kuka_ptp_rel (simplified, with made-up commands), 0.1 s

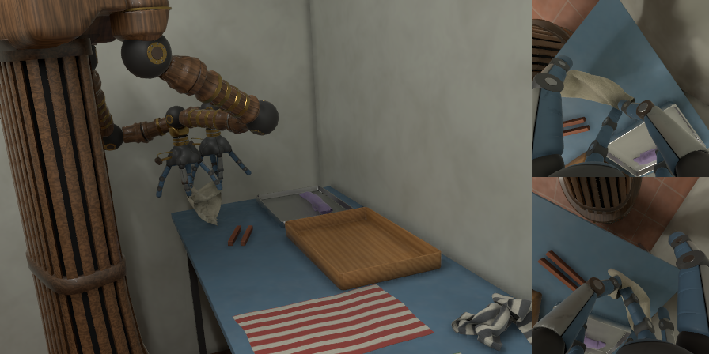R joints 1 60 -97 104 57 -93 55, 406 197 161, 3 -2 -100, 65 76 0, 0, tips 0 -9 181, 116 0 177, 0 10 180, -116 0 177. L joints 65 44 -91 111 46 -104 -68, 583 258 156, 1 -1 -100, 32 95 0, 0, tips 0 8 179, 115 0 177, -1 -10 181, -129 0 171. Torso joints 512. Base. Camera -579 -1548 725, 59 76 -26, 77 -63 -8

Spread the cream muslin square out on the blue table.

R: PTP_REL {A1 0.61, A2 0.47, A3 0.04, A4 0.90, A5 0.75, A6 0.06, A7 -1.69}
R: SET_thumb({thumb_x 0.0, thumb_y -1.7, thumb_z 1.1})
R: SET_index({index_x -1.2, index_y 0.0, index_z 0.0})
R: SET_middle({middle_x 0.0, middle_y 1.6, middle_z 1.1})
L: PTP_REL {A1 1.00, A2 1.49, A3 -0.98, A4 1.20, A5 1.31, A6 0.49, A7 2.67}
